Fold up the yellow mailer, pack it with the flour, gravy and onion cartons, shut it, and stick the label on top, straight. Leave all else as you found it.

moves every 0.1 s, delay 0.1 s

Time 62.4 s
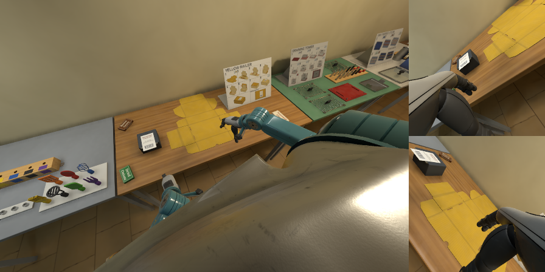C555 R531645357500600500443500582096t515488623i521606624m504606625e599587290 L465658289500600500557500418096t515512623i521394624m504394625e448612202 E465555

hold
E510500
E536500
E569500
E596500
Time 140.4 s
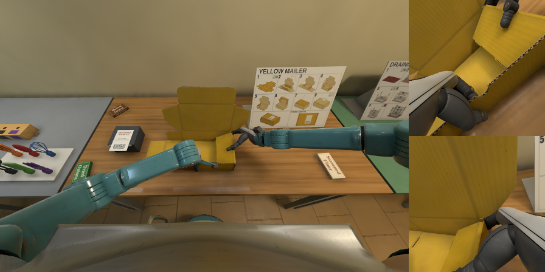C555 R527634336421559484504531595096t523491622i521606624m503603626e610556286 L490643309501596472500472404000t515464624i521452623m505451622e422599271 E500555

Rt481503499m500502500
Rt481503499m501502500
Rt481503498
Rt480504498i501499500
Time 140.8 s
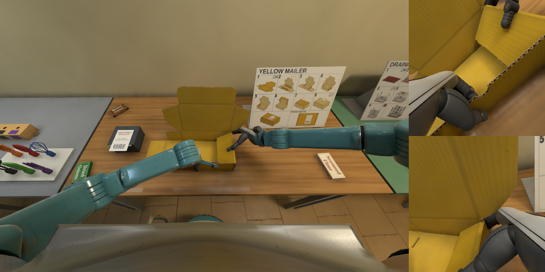C555 R527634336421559484505531595096t520491623i521606624m504606625e610556286 L490643309501596473500473404000t515464624i521452623m505451622e422599271 E500555

hold
Rt480503498
R504508498503502498500t480504498
R507507498504508497500
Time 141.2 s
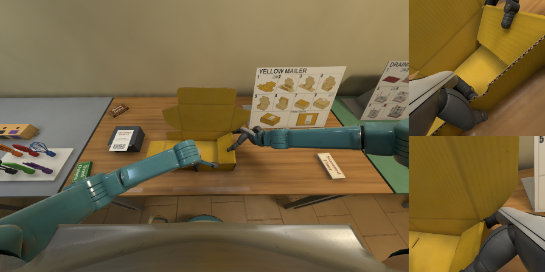C555 R527634336421559485505532595096t518492622i521605624m504606625e610555286 L490643309501596473500473404000t515464624i521452623m505451622e422599271 E500555

R510507499505511495500t480504498
R512507500505513494500
R513507500504515493500
R513507500504516492500i499503499
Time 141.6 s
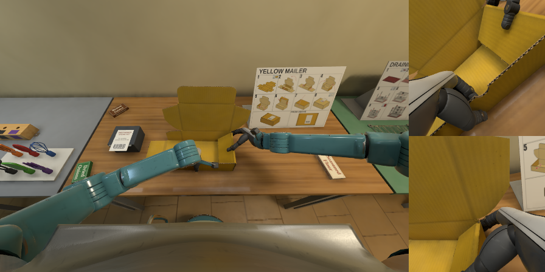C555 R529633337424564500524528593096t515490622i522602625m504606625e613562279 L490643309501596473500473404000t515464624i521452623m505451622e422599272 E500555

R513507501503517491500
R512507501502517489500
R511508500502517489500e491512503
R510508498501518490500t485507499e488513505
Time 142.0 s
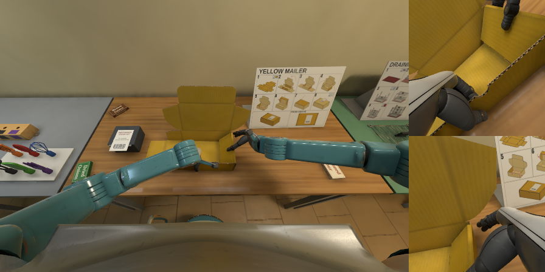C555 R532633337433572516545523586096t513489622i521605624m504606625e613565278 L490643309501596473500473404000t515464624i521452623m505451622e422599272 E500555

R509509497501519490500t487507499e486515506
R507510496501519490500t488506500e483517506
R506510497501514493500t490506500e486514504
R505508499t491506500
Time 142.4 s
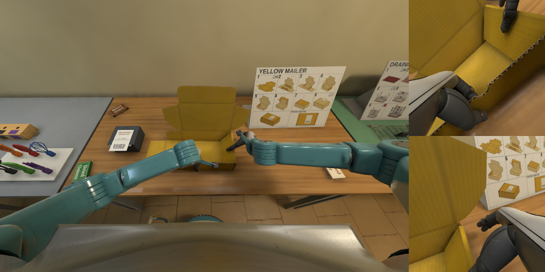C555 R534633336448580531568517571096t510489622i521606624m504606625e607570281 L490643309501596473500473404000t515464624i521452623m505451622e422599272 E500555

R505508500501502497500t493507500
Rt494506500
hold
Rt495505500
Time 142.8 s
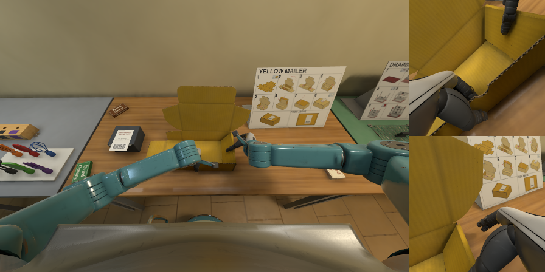C555 R535634335452581534573515567096t509490622i521606624m504606625e605571282 L490643309501596473500473404000t515464624i521452623m505451622e422599272 E500555

Rt496504500
Rt497504500
Rt498503501
Rt498503501
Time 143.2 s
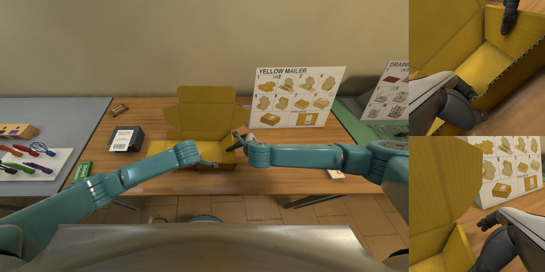C555 R535634335452581534573515567096t511491622i521606624m504606625e605571282 L490643309501596473500473404000t515464624i521452623m505451622e422599272 E500555

Rt499503501
hold
Rt498505501
Rt498505501
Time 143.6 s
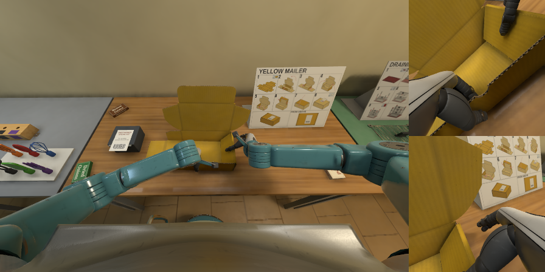C555 R535634335452581534573514567096t514489622i521606624m504606625e605571282 L490643309501596473500473404000t515464624i521452623m505451622e422599272 E500555

hold
Rt498504501
hold
hold
hold
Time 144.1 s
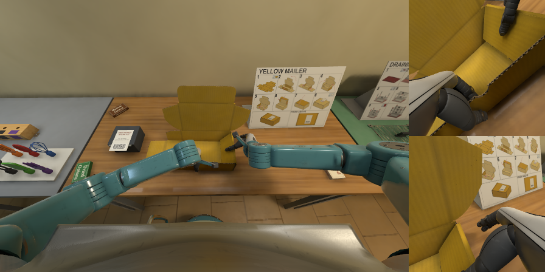C555 R535634335452581534573514567096t515489622i521606624m504606625e605571282 L490643309501596473500473404000t515464624i521452623m505451622e422599272 E500555

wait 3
Rt498506502i500499500
R503505501501502499500t499508502i500495501m500495500 L498510499
R502505499501503499500t499508502i500495501 L498509499
R502505498502504498500t499507502i500498500m500495500
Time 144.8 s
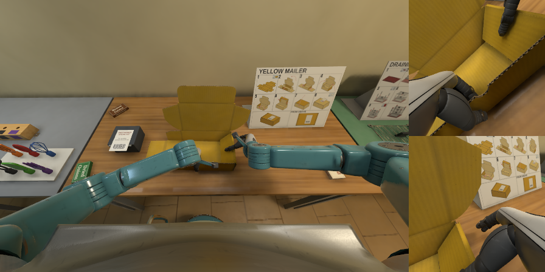C555 R535634334453581536574514566095t517490623i521598627m504602625e605572282 L490643309501596473500473404000t515464624i521452623m505451622e421599271 E500555

R502506498502504498500m500495500e495511497
R501506498501504498500m500495500e495513495
R500506497501504498500t497503501m500495500e495513494
R500506497501504498500m500495500e494512494
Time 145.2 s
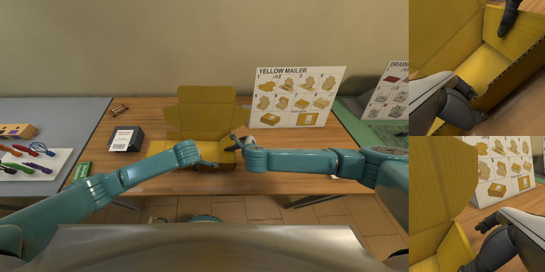C555 R534635333456581540578511562089t519492624i521595627m504596625e603576280 L490643308501596472500472404000t515464624i521452623m505451622e421599271 E500555

R500506497501504498500i501509498m500495500e494512494
R500505497501504498500t496501500m500495500e495512495
R500506497502504499500m500495500e494512495
R500505497502504499500i500504499m500495500e494512494
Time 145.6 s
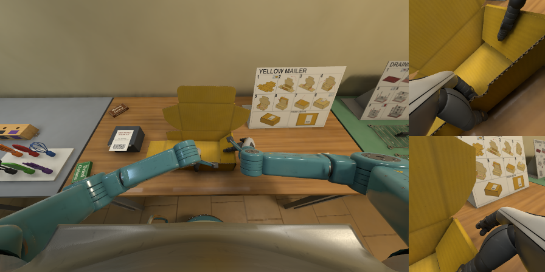C555 R534635332459581543580509559089t519492624i521601626m504591625e601579279 L490643308501596472500472404000t515464624i521452623m505451622e421598271 E500555

R500504497501504498500m500495500e494512494
R499505497501504498500m500495500e493512494
R499505497501504498500m500495500e493511494
R499504497501504499500m500495500e493511493
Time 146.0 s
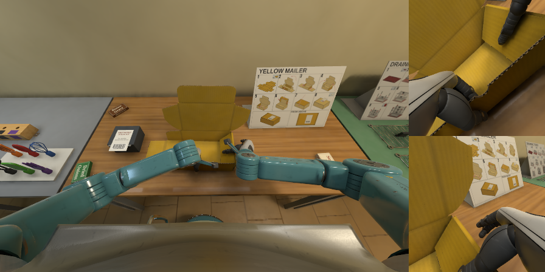C555 R533636330463580546584507554088t518492624i521604625m505585625e598584277 L490643308501596472500472404000t515464624i521452623m505451622e421599271 E500555

R498503497501503499500m500495500e493511494
R498503498501503499500m500495500e493510494
R498503498501503499500m500495500e494509494
R498504498m500495500e495508494
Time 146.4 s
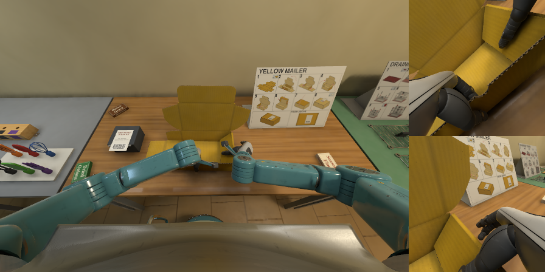C555 R532637329466580549586506550085t517492624i521604625m505579625e595588274 L490643308501596472500472404000t515464624i521452623m505451622e421599271 E500555

R498504499m500495500e496507494
R498503499m500495500e497507494
R497503499m500495500e497506494
R497503499m499495500e497505496
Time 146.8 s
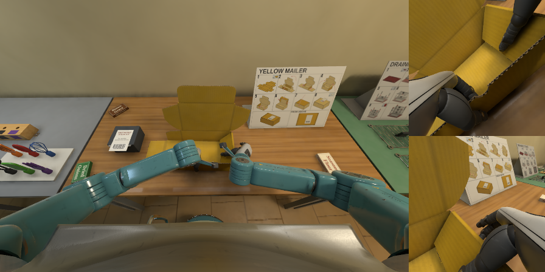C555 R531638328467580550587505549081t517492624i521604625m505572625e594591271 L490643308501596472500472404000t515464624i521452623m505451622e421599271 E500555

R497503499m499495500
R497503499m500495500
R498502499m500495500
R500502500m500495500
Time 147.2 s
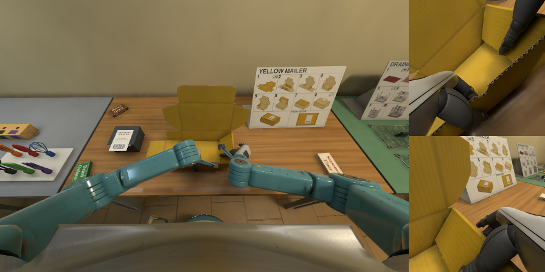C555 R530639327467580550587505549078t517492624i521604625m504566625e592593270 L490643308501596472500472404000t515464624i521452623m505451622e421599271 E500555

R501502501m500495500 L498509499498500501500
R502503501m500495500 L498509498501500501500
R503503501m500495500 L498508498503500501500
R503503501m500495500
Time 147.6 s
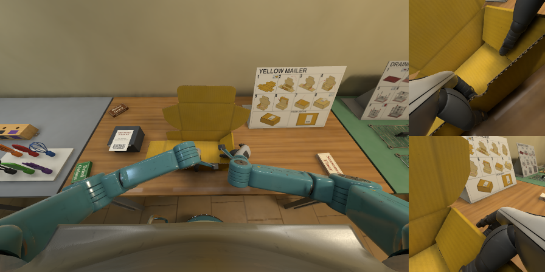C555 R530639327467580550587505549075t517492624i521604625m504560625e593593270 L490643308501597475500475403000t515464624i521452623m505451622e421599271 E500555

Rm500495500
R503503502m500495500
R504503502m500494500
Rt498510502i500495502m500498499
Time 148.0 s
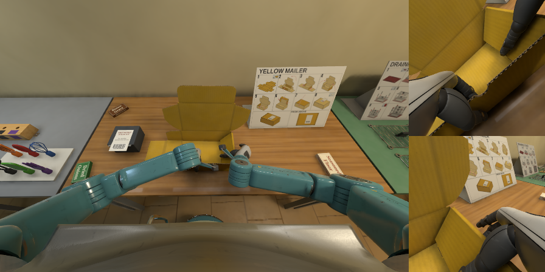C555 R531640327467580550587505549073t517491624i521604625m504554626e593593270 L490643308501597476500476403000t515464624i521452623m505451622e421599271 E500555

R504502501t499524503i499486503m501496496
R505501501t499537502i499479504m501493495
R506501502t499534501i499483502m501491495
R507501502t498524499i500490500m500488494
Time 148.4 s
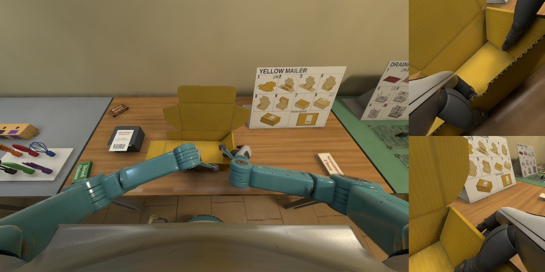C555 R531639327468581550587504549040t519512627i520581629m505553625e593593270 L491643308501597476500476403000t515464624i521452623m505451622e421599271 E500555

hold
Rt496513499
hold
Rt496511499m503491495
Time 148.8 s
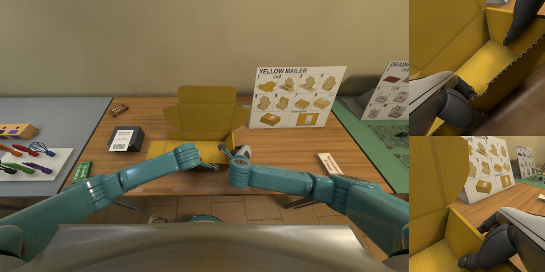C555 R532639327469581550587504548030t519517626i520573629m502550624e593593270 L491643308501597476500476403000t515464624i521452623m505451622e421599271 E500555

hold
R506503502t495508499i500507500m503496498
R505504502501498500500t494501500i500511499m502498499
R505506502501498499500t494496500i500513499m501499500
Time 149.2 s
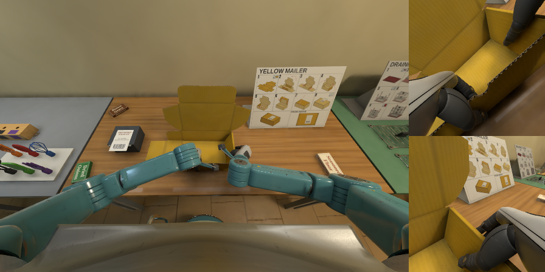C555 R532639327470581550588503548032t519516626i520576629m504551624e593593270 L491643308501597476500476403000t515464624i521452623m505451622e421599271 E500555

R504508502500498498500t494494500i501512499m500497499
R504510501500498498500t494495500i501511499m500499500
R503512501501499497500t495497499i501509498
R503512500501499497500t499501500i500506499
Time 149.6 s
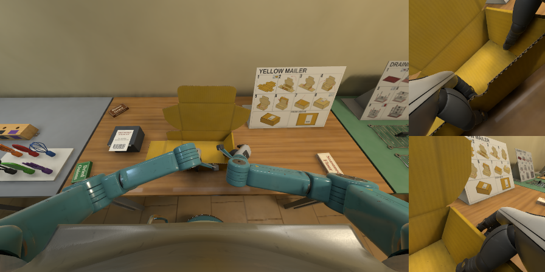C555 R532640328472582550587500549049t517506626i521589628m504550624e592593271 L491643308501597476500476403000t515464624i521452623m505451622e421599271 E500555

R503511500m500501500
R503509500501499499500t499502501i500505499
hold
Rt497502500
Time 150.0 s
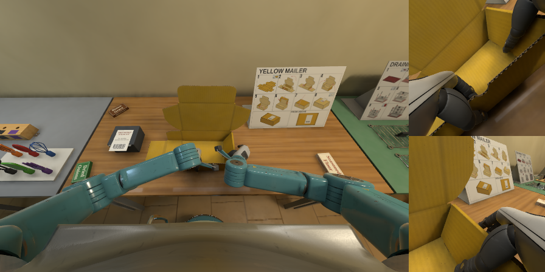C555 R531641327475583549587498549053t518504626i521593628m504551624e590594271 L491643308501597476500476403000t515464624i521452623m505451622e421599271 E500555

Rt497502500
R504507501t497505500i500500499m500499499 L497509499500500501500
R505505501501499502500t498517500i500493501m500496498 L497509498502500501500
R505503501501499504500t499528498i500486501m501493496 L497508498504499501500
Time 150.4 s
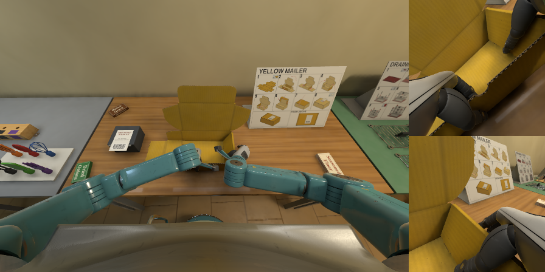C555 R531641327475583549587498549052t518505626i521591628m504551624e590594271 L491643308501597478500478403000t515464624i521452623m505451622e421599271 E500555

R506501501501499504500m501492496
R506499501502499505500t497518499i500495500m501490495 L497509499
R507497502502499506500t496510500m500487493 L497509499e497498500
R507496502502498507500
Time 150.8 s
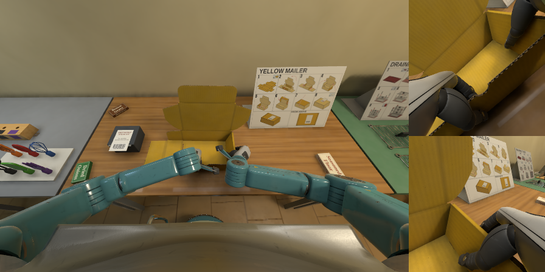C555 R532641327472583549588501548029t520519626i520574629m505553625e591594270 L491643308502598482500482402000t516464624i521452623m505451622e421599269 E500555

L495509499499500502500
R505498501501498504500
Rt497510499
hold
R505499502t496506499i500506499m504491494
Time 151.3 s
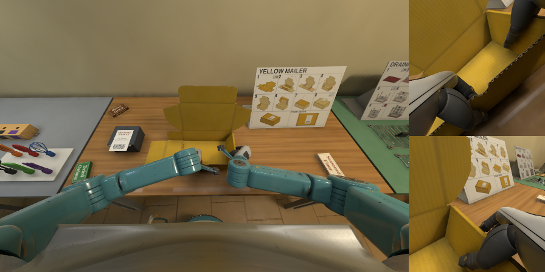C555 R532640327471581550588502548030t519518627i520573629m501552625e592594269 L491643308502598482500482402000t516464624i521452623m505451622e421599270 E500555

R504501502500498502500t495500500i500510500m504492496
R504503502500498500500t495497500i500512499m503494496e506496502
R503505502500497500500t495495500i500512499m500494497
R502506501501497499500t495497500i500509499m500493496
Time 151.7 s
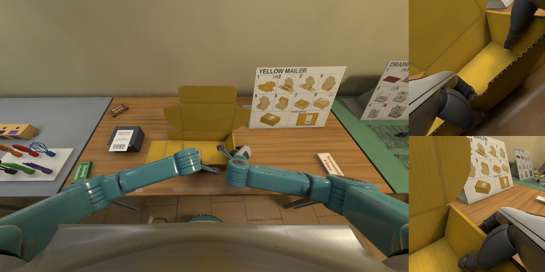C555 R532640327473582550588500548038t518514626i520581629m505552624e591593271 L491643308502598482500482402000t516464624i521452623m505451622e420599270 E500555

R502508500500498498500t496499500i500508499m500494497
R501509500500498498500i500507499m500496498
R501509500t497501500m500497499
Rt497501500i500505499
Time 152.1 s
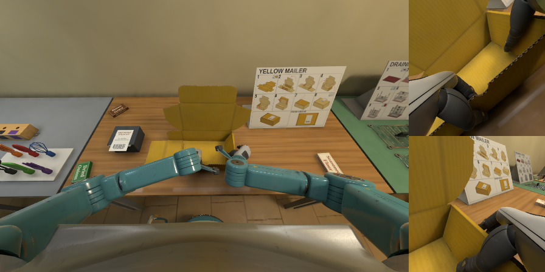C555 R532641327475583550587497548045t517509626i520587629m504551623e590594271 L491643308502598482500482402000t516464624i521452623m505451622e420599270 E500555

hold
Rt497501500
Rt498505500i500502499
R502505500501499502500t498517499i500495500m501493496
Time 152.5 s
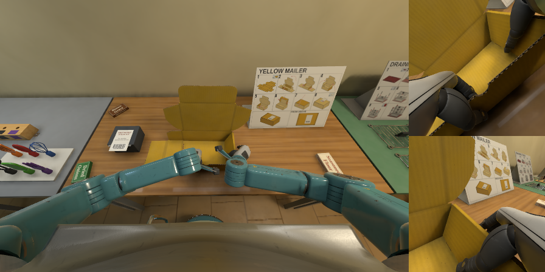C555 R532641327475583549587497549047t517508626i520587629m504551624e590594271 L491643308502598482500482402000t516464624i521452623m505451622e420599270 E500555

R502503500501499504500t499522498i500491500m501492495
R503501501502499505500m501490495
R503499501502499505500t498512499m500488494
R504497502502498506500m500487493
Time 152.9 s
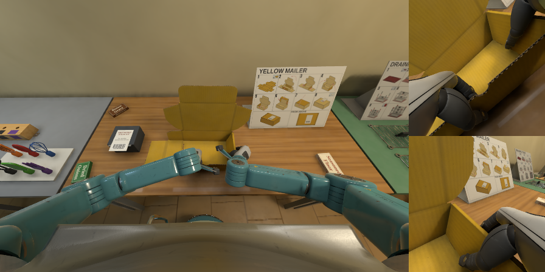C555 R532641327473583549588500548030t519519626i520574629m505553625e591594271 L491643308502598482500482402000t516464624i521452623m505451622e421599270 E500555

R504496502502498507500
R504496502502498506500t499535488i500477489m501479491
hold
Ri500483490
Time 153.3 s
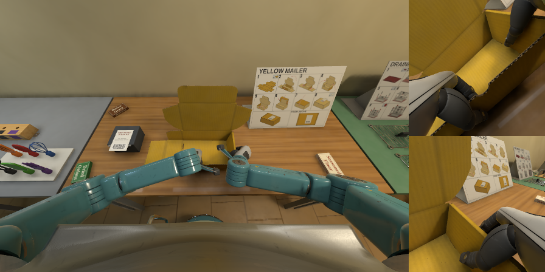C555 R532640327472582550588501547009t519532623i520558623m504552627e591594270 L491643308502598482500482402000t516464624i521452623m505451622e421599270 E500555

Rt498521492i501497497m502476485
hold
Rt498518494i500499500m502482490
R503501500501497504500t498515496i500502501m502483491
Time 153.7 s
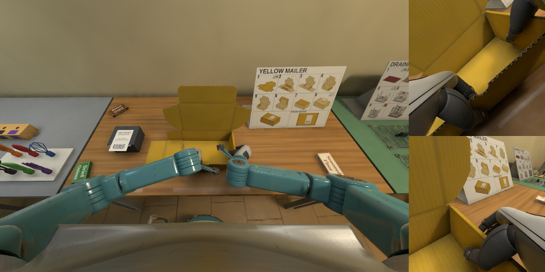C555 R532640327472582550588501547008t519532622i521558622m503552627e591594270 L491643308502598482500482402000t516464624i521452623m505451622e421599270 E500555

R503503500501497502500t498512496i500503501
R503505501500497501500t497510497i500504501
R502507501500497500500t497508498i500501500m502484491
R502508500501497499500t496507499
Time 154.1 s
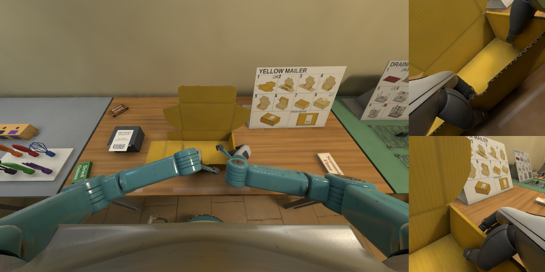C555 R532640327474583550588499547010t519531623i520561623m504551627e591594270 L491643308502598482500482402000t516464624i521452623m505451622e421599270 E500555

R501510500501497499500t496507499m502484490
Rt498512496i500501500m502490495
R501510499500498501500t498512496
hold
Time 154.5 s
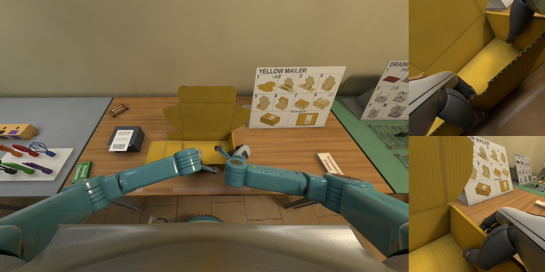C555 R532641328476583550588497548010t520531623i520561623m504550627e590594271 L491643308502598482500482402000t516463624i521452623m505451622e420599270 E500555

Rm500490495
R500501501500500500500t496510497
hold
hold
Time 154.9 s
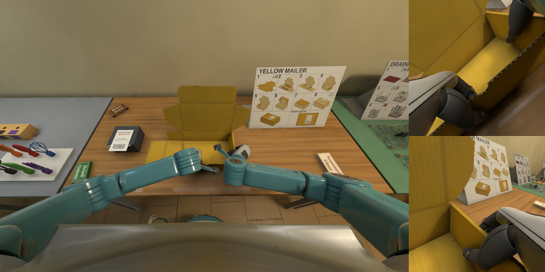C555 R532641327478585548588496547010t520531623i520562623m505550627e589594271 L491643308502598482500482402000t516464624i521452623m505451622e420599270 E500555

hold
R500500501500500500500
hold
hold
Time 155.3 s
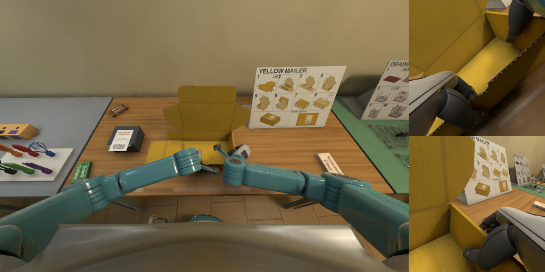C555 R532640327478585548588496547010t519531623i520562623m504550627e589594271 L491643308502598482500482402000t516464624i521452623m505451622e420599270 E500555

hold
R500500501500500500500
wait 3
Rt498511497
R500503500501499501500t499506498m500495497
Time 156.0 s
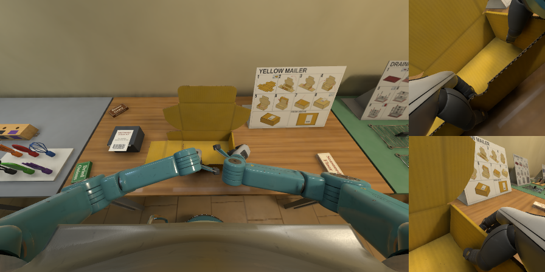C555 R532640327478585548588495547010t519531623i520562623m504550627e588594271 L491643308502598482500482402000t516464624i521452623m505451622e420599270 E500555

R501508500502498503500t500501500m500499500
R501511500502497503500t500499500i500501500m500501500
R501510500501498502500t499498500i500502500m500502500
Rt498498500i500503501m500502500
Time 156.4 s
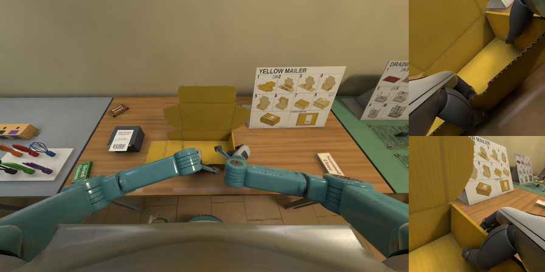C555 R532641328475583550587496549013t521529623i520563623m504552627e590594271 L491643308502598482500482402000t516463624i521452623m505451622e420599270 E500555

Ri500502500
Rt498499500i500499500m501501500
R503508499i500497500
R503509499i500496500
Ri500496499m500500499
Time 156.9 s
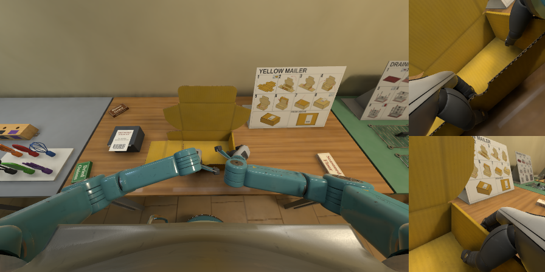C555 R532642328475583549587497549018t521526623i520563623m505554627e590594270 L491643308502598482500482402000t516463624i521452623m505451622e420599270 E500555

Rt497501499i500496499
Rm500499499
Rt497502500i500497500
Rt497502500m500499500
Rt497502500i500497499
R503510500t496503500i500496499
hold
R503511500i500496499
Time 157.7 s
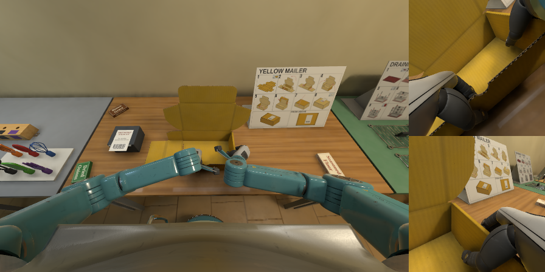C555 R532642328475583549587497548015t519527623i521559623m505554626e590595270 L491643308502598482500482402000t516463624i521452623m505451622e421599270 E500555

Rm499499500
Ri500495498
R503511500
Rm500499500
R503510500501498502500t496508499i500500501m500494497
R504507500501498503500t498519495i500494498m501490494
R505504500502498504500t500529490i500486495m501487493
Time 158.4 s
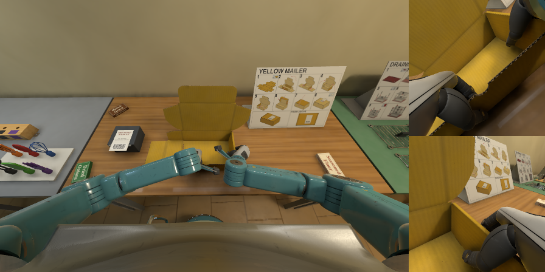C555 R532642327475584549587498548011t518531622i521560624m504553626e590595270 L491643308502598482500482402000t516463624i521452623m505451622e421599270 E500555

R506502501502498506500
R507499501502498507500
R508497502502497508500m501486492
R508496502
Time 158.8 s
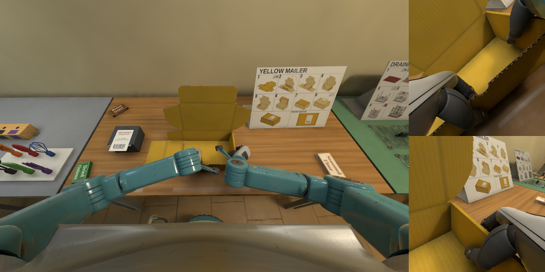C555 R532641327474583549588500547008t519534622i521560624m504554627e590595269 L492643308502598482500482402000t516464624i521452623m505451622e421599270 E500555

R507496502502496507500
hold
R506497502
hold
hold
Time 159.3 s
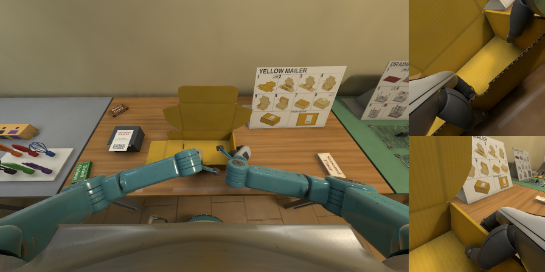C555 R532641327473582551588500547007t519535621i522560624m505555627e591595269 L492643308502598483500483402000t517464624i521452623m505451622e421599270 E500555

R505498502500495503500 L492509500498499499500
R504498502500495500500 L491509500498499496500
R503498502500495499500e508494503 L491509500497500495500
R502498502500496498500 L492509500497500495500
